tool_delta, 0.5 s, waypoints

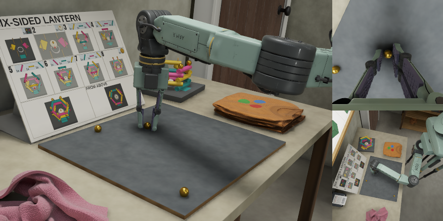R -15 385 1004, 0 100 0, 100 0 5, 21. Base. Camera 415, 3 33 94, 100 -8 0

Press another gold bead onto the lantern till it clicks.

R500500500500500500479
